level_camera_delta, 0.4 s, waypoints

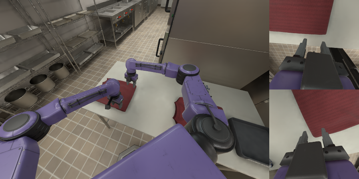R -30 581 508, -4 100 1, -88 -4 47, 50. L -127 582 313, -4 100 1, 88 4 -47, 50. Base. Head -28 52. Camera 687, 0 79 62, 100 0 0

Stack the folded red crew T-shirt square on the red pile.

R521542521505486508500 L552542531505487509500 B500500500
